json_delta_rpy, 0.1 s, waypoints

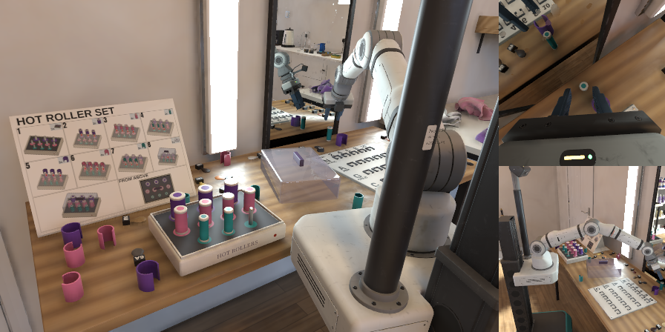R 861 -228 113, 49 -10 -87, -21 -98 0, 40. Base. Camera -446 467 533, 88 -23 -41, -24 -97 3

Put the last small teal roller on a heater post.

{"arm": {"position": {"x": 10.1, "y": -8.4, "z": -8.8}, "rotation": {"roll": -0.1, "pitch": -0.4, "yaw": 0.0}}, "base": {"forward": 0.3, "left": 0.0, "turn_left": 0.0}}
